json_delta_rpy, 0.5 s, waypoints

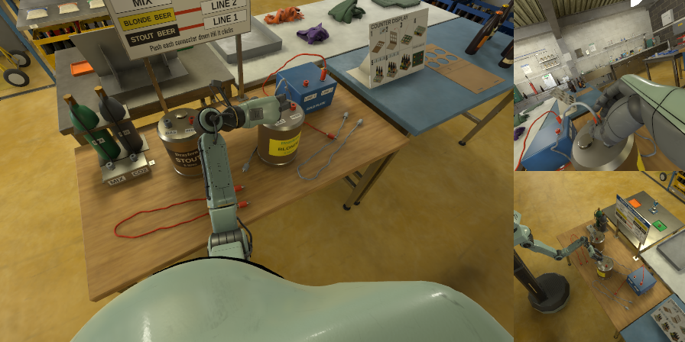R 626 -411 305, 55 -70 -45, -68 -69 25, 27, tips 19 33 148, 30 78 150, 8 79 150, -13 50 71. Base. Head -30 54. Camera 93 -37 798, 51 -29 -81, -50 -87 0

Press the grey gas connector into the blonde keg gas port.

{"arm": {"position": {"x": 2.5, "y": -3.7, "z": 10.0}, "rotation": {"roll": 3.7, "pitch": 16.7, "yaw": 6.4}, "grip": 0.15, "thumb": {"thumb_x": -0.1, "thumb_y": 4.5, "thumb_z": 0.0}, "index": {"index_x": 0.4, "index_y": -5.2, "index_z": 0.0}, "middle": {"middle_x": 0.0, "middle_y": -5.7, "middle_z": 0.0}, "ring": {"ring_x": 0.0, "ring_y": -1.6, "ring_z": 8.2}}, "base": {"forward": -0.1, "left": 0.0, "turn_left": 0.0}, "head": {"pan": 0.4, "tilt": 0.0}}
